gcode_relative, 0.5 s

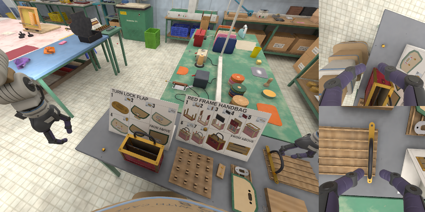R 308 -620 142, 0 0 -100, 31 95 0, 26, tips 0 -22 146, 0 21 147. L 328 363 300, -1 0 -100, 100 0 -1, 20, tips 0 18 146, 0 -18 147. Base. Head 0 48. Camera 95 -2 731, 67 0 -74, 0 -100 0

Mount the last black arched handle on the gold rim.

T1 G91 G1 X0.0 Y-0.6 Z-1.7
T2 G91 G1 X-0.3 Y0.1 Z0.1 A0.0 B0.0 C0.0 S19.6
